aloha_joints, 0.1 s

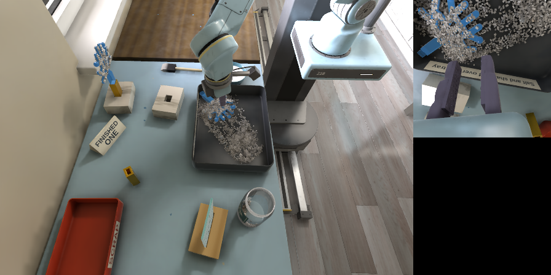R joints 71 55 41 72 -55 88 12, 446 -456 115, -6 16 -99, 92 38 0, 26. Torso joints 486. Base. Camera 865 -498 614, -51 0 -86, -2 100 1
[1.245, 0.956, 0.723, 1.259, -0.966, 1.529, 0.207, 0.36, 0.486, 0.000, 0.000, 0.000]

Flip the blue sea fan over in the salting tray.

[1.296, 0.940, 0.701, 1.303, -0.893, 1.449, 0.459, 0.36, 0.485, 0.000, 0.000, 0.000]
